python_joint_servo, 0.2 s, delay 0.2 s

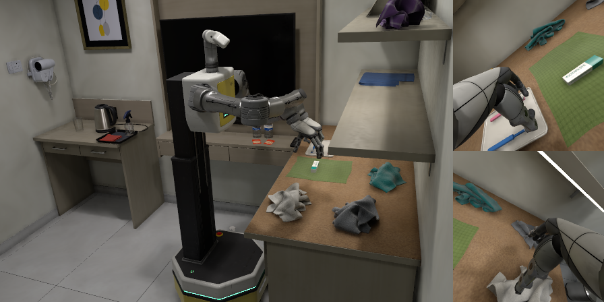R joints 80 54 -75 119 -126 90 -81, 554 -131 211, 0 0 -100, 96 -28 0, 104, tips 9 -10 133, 25 112 135, 7 113 135, -11 113 131. L joints 1 42 -18 134 19 -83 39, 494 322 82, 0 0 -100, -100 1 0, 19, tips 16 -25 122, 17 -75 124, 7 -47 80, -11 -43 71. Torso joints 765. Base. Camera 884 -1787 887, -37 85 -36, 92 38 -7
right.servo_j([1.400, 0.938, -1.305, 2.077, -2.207, 1.576, -1.409])
right.gripper.move(0.104)
right.move_thumb(0.009, -0.010, 0.133)
right.move_index(0.025, 0.112, 0.135)
right.move_middle(0.007, 0.113, 0.135)
right.move_ring(-0.011, 0.113, 0.131)
left.servo_j([0.010, 0.728, -0.316, 2.336, 0.334, -1.456, 0.684])
left.gripper.move(0.019)
left.move_thumb(0.016, -0.025, 0.122)
left.move_index(0.017, -0.075, 0.124)
left.move_middle(0.007, -0.047, 0.080)
left.move_ring(-0.011, -0.043, 0.071)
torso.move(0.765)
base.move(0.000, 0.000, 0.000)

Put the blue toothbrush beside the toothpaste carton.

left.servo_j([-0.093, 0.812, -0.182, 2.316, 0.446, -1.347, 0.613])
left.gripper.move(0.013)
left.move_thumb(0.016, -0.028, 0.122)
left.move_index(0.018, -0.070, 0.123)
left.move_middle(0.007, -0.047, 0.081)
